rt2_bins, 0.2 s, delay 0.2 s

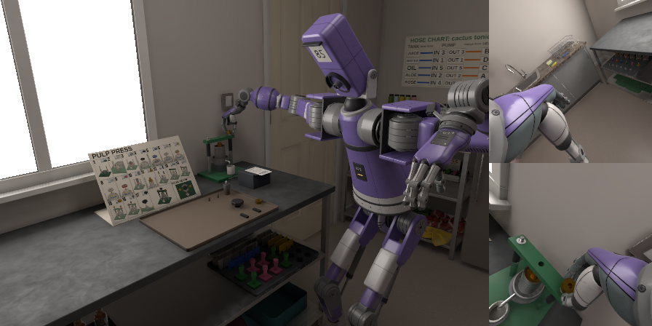R 176 -807 227, -1 0 -100, 51 -86 -1, 24, tips 15 27 124, 24 66 125, 6 66 125, -10 40 63. L 329 453 322, 0 0 -100, -100 -9 0, 96, tips 15 12 123, 21 -106 124, 4 -106 125, -13 -107 122. Base. Camera 980 881 611, -45 -85 -29, -88 47 -3

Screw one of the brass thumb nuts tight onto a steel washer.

0 128 128 128 128 128 44 232 128 128 128 128 128 128 128 128 128 128 128 126 128 128 128 128 128 128 0 128 128 128 128 128 128 128 128 128 128 128 128 128 128 128
